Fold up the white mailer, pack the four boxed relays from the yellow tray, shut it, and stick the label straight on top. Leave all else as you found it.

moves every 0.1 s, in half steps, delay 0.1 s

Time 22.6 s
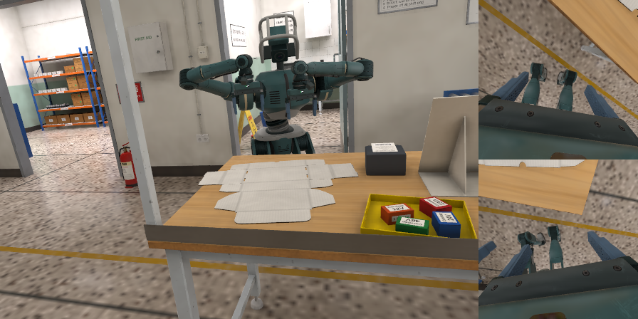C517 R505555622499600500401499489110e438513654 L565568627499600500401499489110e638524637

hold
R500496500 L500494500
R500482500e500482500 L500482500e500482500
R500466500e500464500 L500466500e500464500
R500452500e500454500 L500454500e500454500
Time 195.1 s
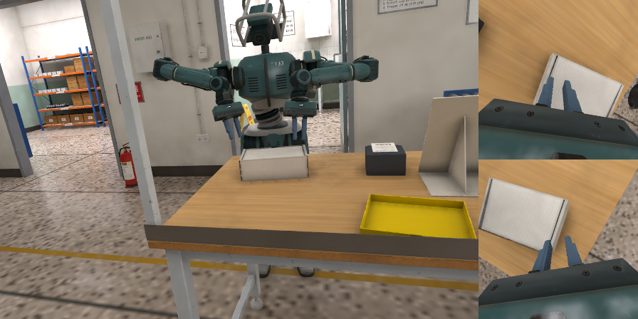C517 R489568558518590461408502461026e419499619 L546570538485593465401486504023e623521584

L531492537490566488503
L531492537488564487500
L528492534490560488500
L518494522494538491500
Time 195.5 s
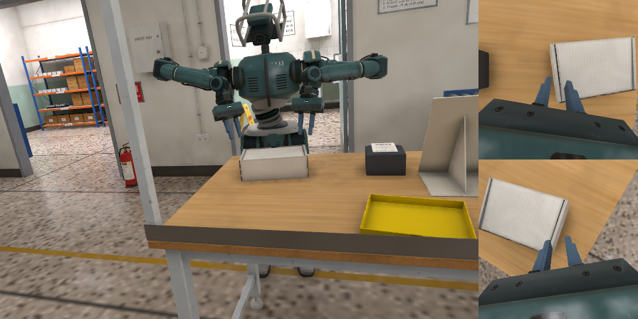C517 R489568558518590461408502461026e418499620 L552569545478591466411496545026e634520591

hold
L500500500500502500500
hold
hold
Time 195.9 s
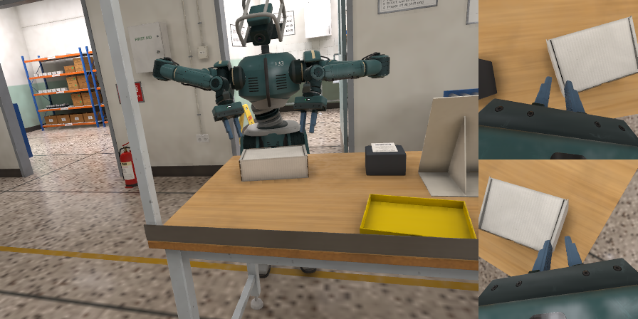C517 R488568558518590461408502461026e418499620 L555568548476591467420500560026e637519594

hold
B497505505
B491513514
L504500501500500500500 B485521523
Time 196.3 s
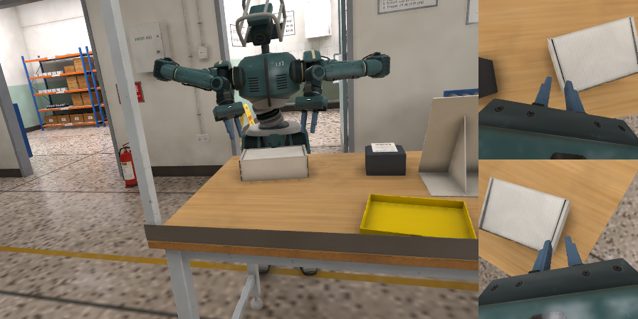C517 R491569558519590461408502460026e419499619 L557568549477591467419500559026e638519594

B482526528
B482527528
L498500500 B485523524
B490515516
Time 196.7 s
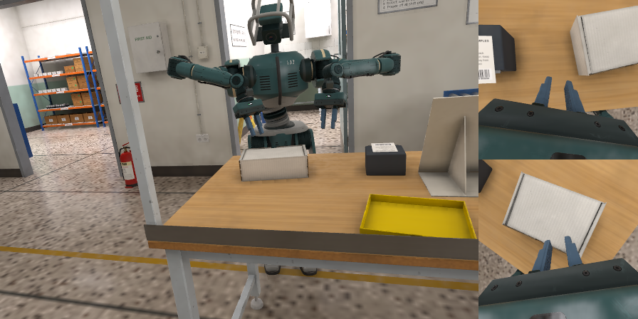C517 R512568561522590463412502453026e435499617 L579568557479591465415500552026e655519608

B496507508
B501506509
B504513519
B506521530
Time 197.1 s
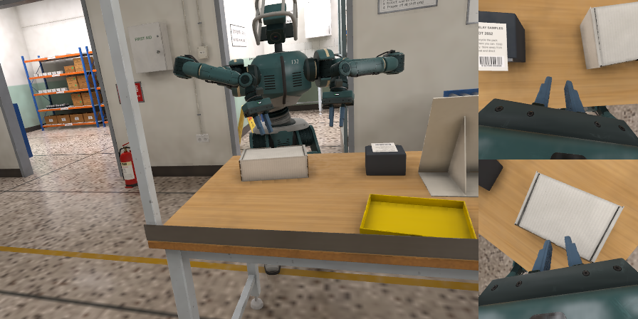C517 R520568561523590464414502450026e442499615 L586568560481591465413501549026e662519615

B506524534
B506522530
B504514520
hold
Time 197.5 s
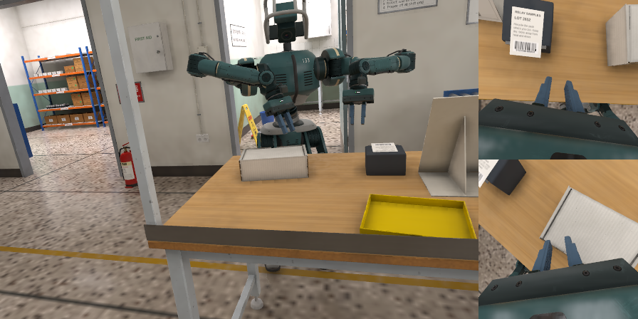C517 R541568556526590466419502442026e458499603 L607568561484591463409500541026e677519623

hold
hold
hold
hold
